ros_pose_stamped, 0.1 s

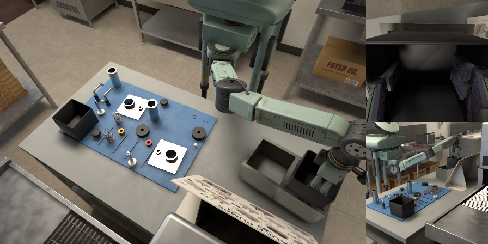R 589 492 1044, 0 0 -100, 99 -14 0, 78. Base. Camera 1030 315 1774, -49 -33 -81, -51 86 -5
pose: {position: {x: 0.5887, y: 0.4920, z: 1.0438}, orientation: {x: -0.754, y: -0.657, z: 0.003, w: 0.000}}
gripper: {position: 0.0776}
base: {forward: 0.0000, left: 0.0000, turn_left: 0.000}

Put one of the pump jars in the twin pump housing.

pose: {position: {x: 0.5891, y: 0.4921, z: 1.0027}, orientation: {x: -0.754, y: -0.656, z: 0.003, w: 0.001}}
gripper: {position: 0.0802}
